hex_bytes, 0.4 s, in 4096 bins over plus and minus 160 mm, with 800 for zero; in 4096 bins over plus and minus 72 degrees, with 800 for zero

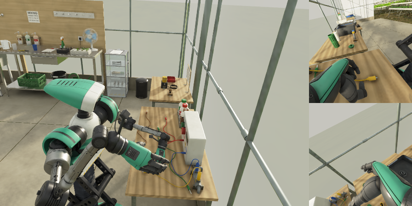R 23 528 624, 48 57 67, 73 16 -67, 96, tips 15 -12 123, 21 106 124, 4 106 125, -13 107 122, -28 104 102. L 29 1058 1114, -43 90 -5, -10 1 100, 13, tips 17 -27 106, 17 -68 107, 7 -43 74, -10 -41 66, -21 -39 60. Base. Camera 1111, 2 45 89, 100 -5 0

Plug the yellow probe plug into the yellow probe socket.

80080080080080080000080080080080080080080080080080080080080080080086E7B38D578E7BB8DBDB4800800800800800800800800800800800800800800800800800800
